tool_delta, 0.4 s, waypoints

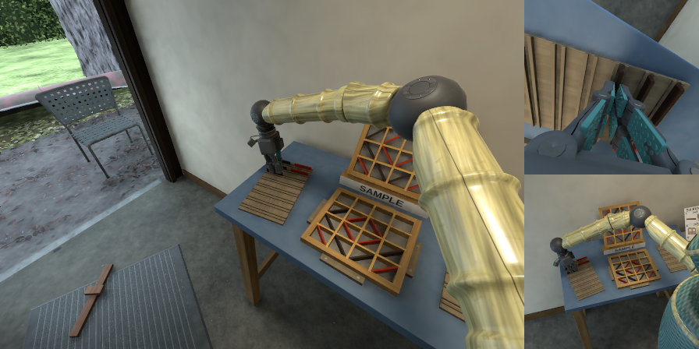R 30 569 720, 18 98 -9, 45 0 89, 5. Base. Camera 609, -3 64 77, 100 4 0

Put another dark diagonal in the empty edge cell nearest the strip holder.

R483496479501500503495 B500500500
